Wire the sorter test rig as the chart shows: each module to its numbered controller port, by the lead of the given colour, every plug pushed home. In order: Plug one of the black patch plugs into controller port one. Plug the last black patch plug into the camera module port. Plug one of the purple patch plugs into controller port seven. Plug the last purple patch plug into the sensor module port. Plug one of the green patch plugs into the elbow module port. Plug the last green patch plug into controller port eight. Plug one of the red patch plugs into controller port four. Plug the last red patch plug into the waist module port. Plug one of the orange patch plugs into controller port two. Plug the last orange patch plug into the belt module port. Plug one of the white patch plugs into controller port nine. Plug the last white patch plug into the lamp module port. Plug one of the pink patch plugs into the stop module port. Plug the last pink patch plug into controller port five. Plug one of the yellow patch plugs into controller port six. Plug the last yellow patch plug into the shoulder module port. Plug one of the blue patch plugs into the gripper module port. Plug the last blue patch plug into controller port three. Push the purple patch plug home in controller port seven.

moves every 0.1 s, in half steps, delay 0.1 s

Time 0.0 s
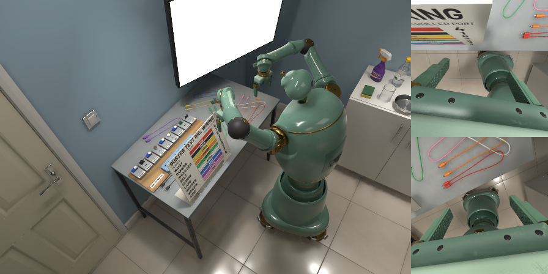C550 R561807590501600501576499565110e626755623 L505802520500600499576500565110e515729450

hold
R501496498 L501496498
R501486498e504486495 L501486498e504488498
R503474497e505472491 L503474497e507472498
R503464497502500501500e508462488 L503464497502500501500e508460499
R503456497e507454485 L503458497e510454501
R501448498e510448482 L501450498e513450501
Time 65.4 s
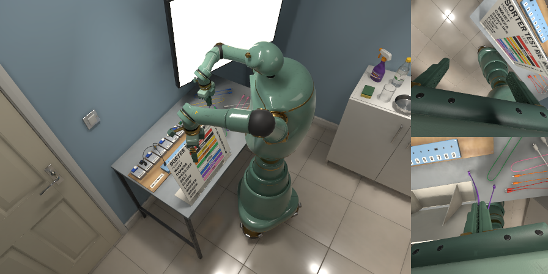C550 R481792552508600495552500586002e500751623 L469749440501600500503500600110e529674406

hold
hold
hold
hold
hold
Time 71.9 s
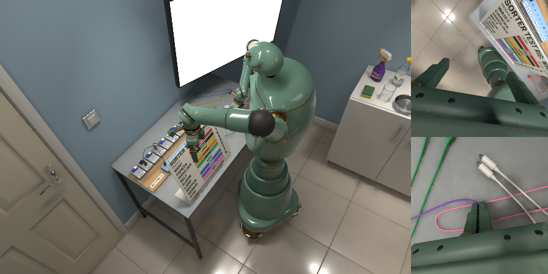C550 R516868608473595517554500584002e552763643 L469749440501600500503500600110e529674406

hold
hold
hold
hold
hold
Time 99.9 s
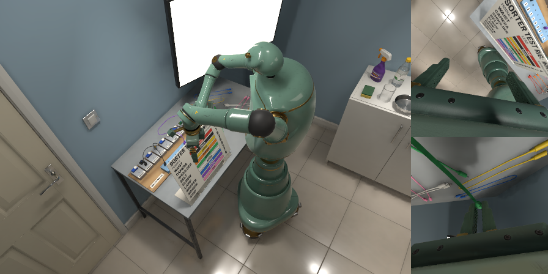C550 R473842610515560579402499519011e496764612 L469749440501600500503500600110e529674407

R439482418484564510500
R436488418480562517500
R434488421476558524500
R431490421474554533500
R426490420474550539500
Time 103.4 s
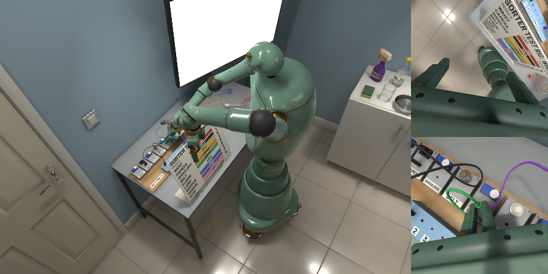C550 R405857540444582490484501599011e489776579 L469749440501600500503500600110e529674406

hold
hold
hold
hold
hold
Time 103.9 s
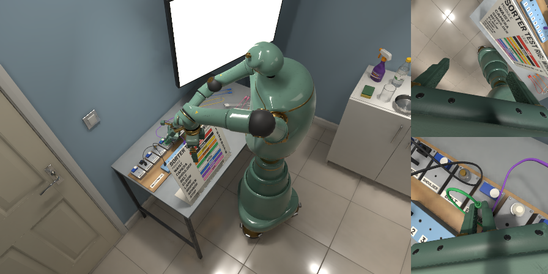C550 R405857540444582490484501599011e489776579 L469749440501600500503500600110e529674406

R500506500
R500512500
R500518500
R500520500
R500518500
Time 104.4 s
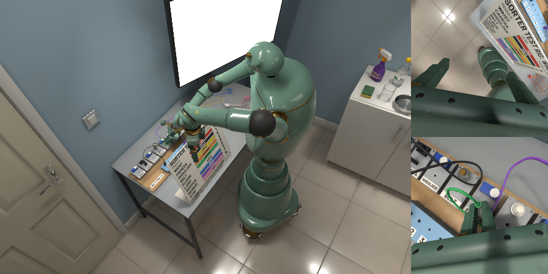C550 R405858540444582490483501599011e490777578 L469749440501600500503500600110e529674407

hold
hold
hold
hold
hold
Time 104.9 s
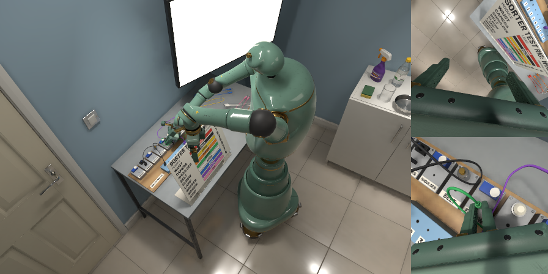C550 R405859540443582490484501599011e490777577 L469749440501600500503500600110e529674406

hold
R500506500
R500500500500500497518
R500498500
hold
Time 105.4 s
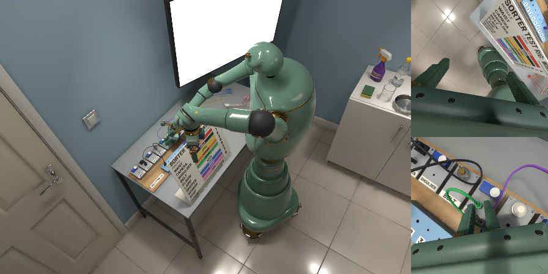C550 R405859540444582490484501599019e490777578 L469749440501600500503500600110e529674406

hold
hold
R506492500
R511484502
R517474504
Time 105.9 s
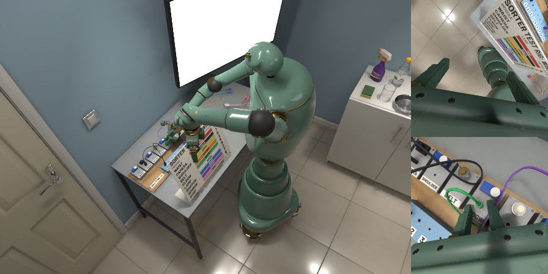C550 R405858540444583490484501599029e490777579 L469749440501600500503500600110e529674406

R523464504
R529446504e500472561
R532432506503500497500e497462561
R532426506504500480500e487448539
R533426505506500460500
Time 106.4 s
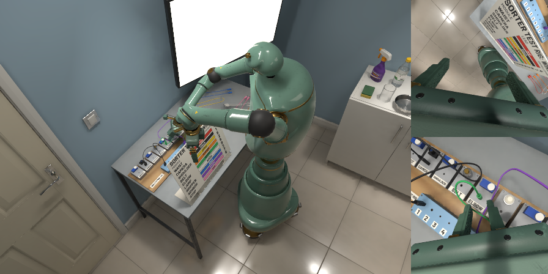C550 R412845542446584491484500599029e490771593 L469749440501600500503500600110e529674406

R527432502507500453500
R524440500507498456500
R518450500505498467500
R514462499503500479500
R507480501502500489500
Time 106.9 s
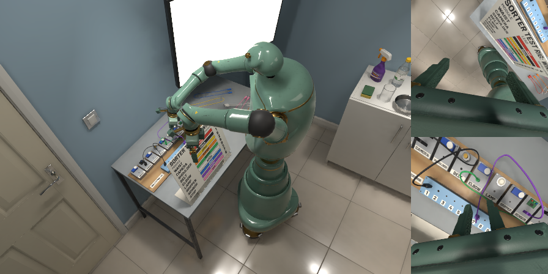C550 R418830543475597496483500599029e484758592 L469749440501600500503500600110e529674407

R503494500
hold
hold
hold
B503505500
B509513500
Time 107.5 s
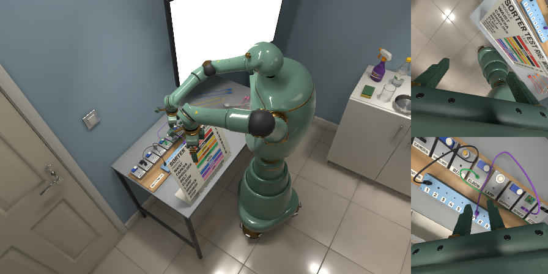C550 R419827543480598497483500599029e483756591 L469749440501600500503500600110e529674407

B515521500
B519526500
R498500496 B521529499
B521530499
B519527499
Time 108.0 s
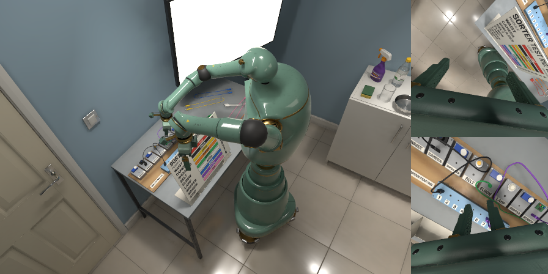C550 R410828532480598497483500599029e475756580 L460749429501600500503500600110e521674396

B515521500
B509513500
hold
hold
hold
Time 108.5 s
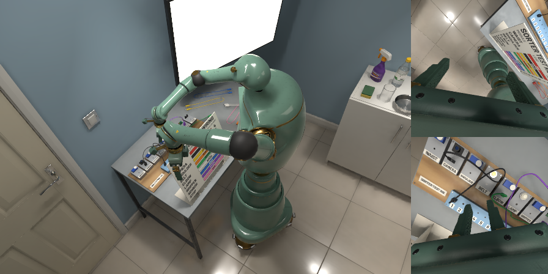C550 R403828523480598497484500599029e468756571 L453749420501600500503500600110e514674387

hold
hold
hold
hold
hold
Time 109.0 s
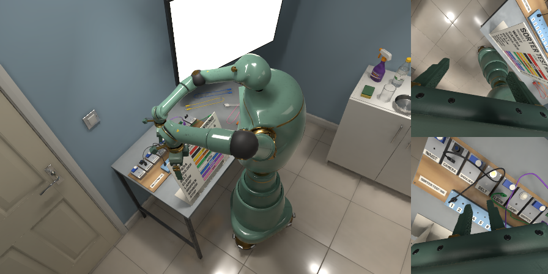C550 R404827523480598497484500599029e469756571 L453749420501600500503500600110e514674387

hold
hold
R517500520501498496537
R537500543502498491500
R557500568503496484500
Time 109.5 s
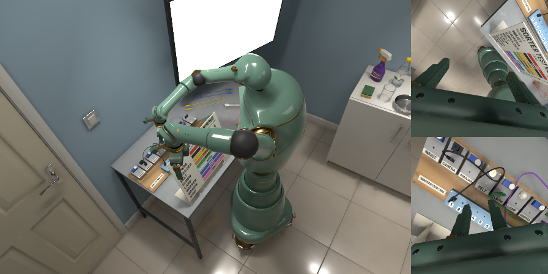C550 R405828524481598497483500599049e469756573 L453749420501600500503500600110e514674387

R571502586504492477500
R580502594505492473500
R582502595505492470500
R583500596508490467500
R583500596509490465500
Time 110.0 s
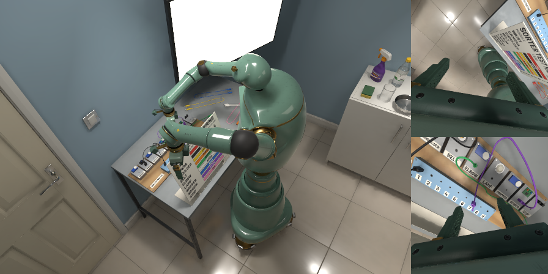C550 R423828546500600500477500597066e477754591 L454749421501600500503500600110e514674387

R583500596510490464500
R585500598510488464500
R585498598512488462500
R583498599512490462500
R583498599513490464500
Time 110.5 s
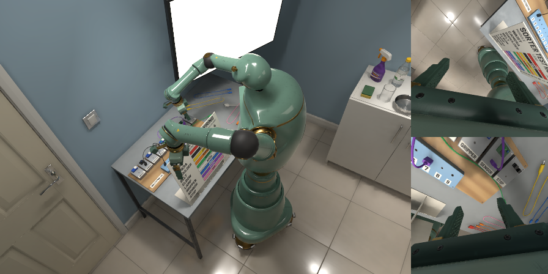C550 R445828572530595511467500595066e486751603 L454749421501600500503500600110e514674387

R582498598513490466500
R579510595513490466500
R571530589513490469500
R554564566514490472500
R534590543512492474500
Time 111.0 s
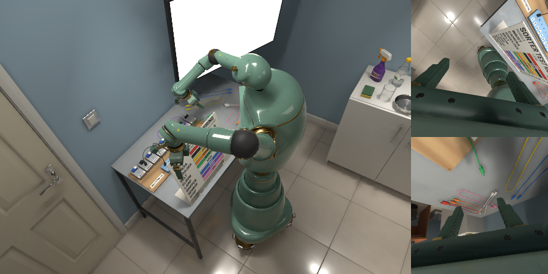C550 R465831597555580524459500591066e493752610 L454749421501600500503500600110e514674387

R517592520511492478500
R505582507509494487500
R502566501505496494500
R501552498
R500530500
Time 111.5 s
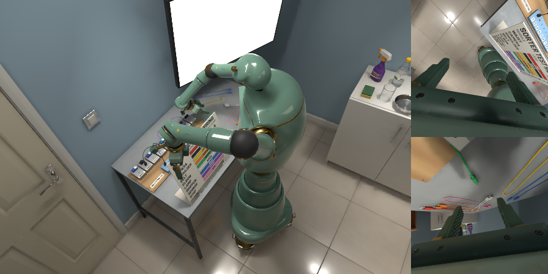C550 R470853603566567534454500589066e487768597 L453749421501600500504500600110e514674387

hold
hold
hold
R509514502500494500460
R517528504502490501460
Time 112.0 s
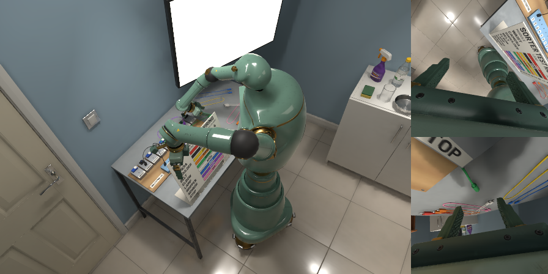C550 R470857603566567534454500589066e487771595 L454749421501600500504500600110e514674387

R522540506502486501467
R520542507502486501500
R515536505
R507528504500496500500
R502520501
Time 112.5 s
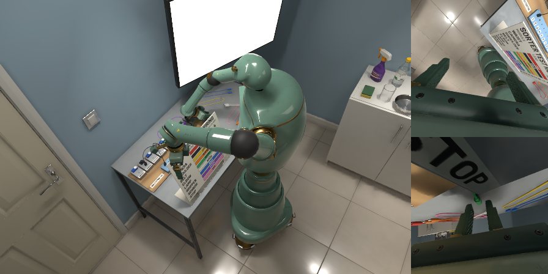C550 R474866604562567541446499584024e489776593 L454749421501600500503500600110e514674387

R501514498500500500500
R500506500
R502504501500500500476
hold
hold
